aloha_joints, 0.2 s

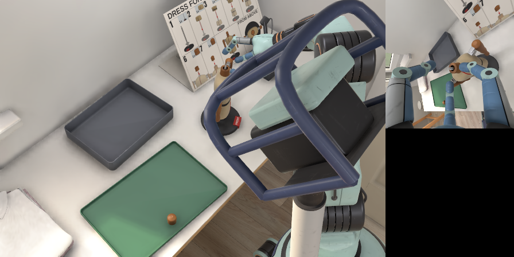R joints 48 7 114 70 61 67, 437 -208 281, 69 35 -63, -59 -23 -77, 50, tips 0 -39 146, 26 15 146, -26 15 147. Torso joints 204. Base. Camera -140 618 1218, 41 -46 -78, -74 -68 1
[0.840, 0.114, 1.991, 1.229, 1.063, 1.175, 0.35, 0.000, -0.039, 0.146, 0.026, 0.015, 0.146, -0.026, 0.015, 0.147, 0.204, 0.000, 0.000, 0.000]

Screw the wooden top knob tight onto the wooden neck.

[0.871, 0.091, 1.972, 1.195, 1.105, 1.211, 0.35, 0.000, -0.039, 0.146, 0.026, 0.015, 0.146, -0.026, 0.015, 0.147, 0.204, 0.000, 0.000, 0.000]
